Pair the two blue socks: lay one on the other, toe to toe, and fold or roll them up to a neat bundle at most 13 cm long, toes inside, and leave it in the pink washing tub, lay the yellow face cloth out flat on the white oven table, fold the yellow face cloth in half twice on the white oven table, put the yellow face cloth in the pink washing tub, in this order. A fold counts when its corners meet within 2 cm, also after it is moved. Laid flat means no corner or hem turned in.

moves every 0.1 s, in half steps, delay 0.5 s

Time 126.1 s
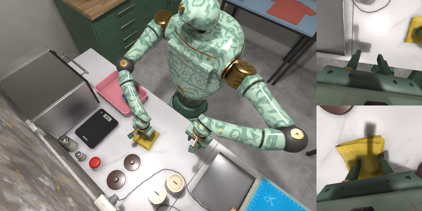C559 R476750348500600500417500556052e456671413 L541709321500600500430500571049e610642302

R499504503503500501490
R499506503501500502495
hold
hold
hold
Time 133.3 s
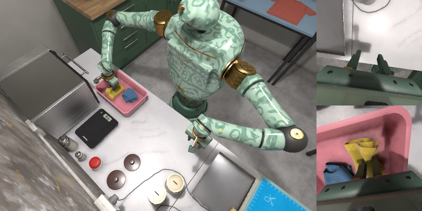C559 R423746432499600500427500568017e436660495 L541709321500600500430500571049e610642302

R503508501502500499537
hold
R500502500500500500500
hold
hold
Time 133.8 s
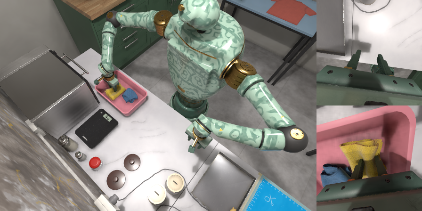C559 R423748432499600500427500568048e436660495 L541709321500600500430500571049e610642302

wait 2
R503478501
R504452498
R504436498
R506428500
R513428499
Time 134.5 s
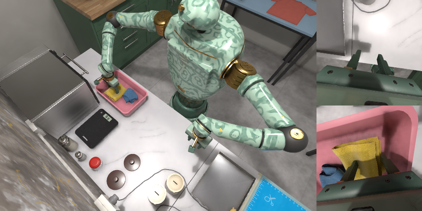C559 R423748432500600500427500568070e436661494 L541709321500600500430500571049e610642302

R520428500
R531424502e505466517
R542424502e505468513
R540438503
R532454504
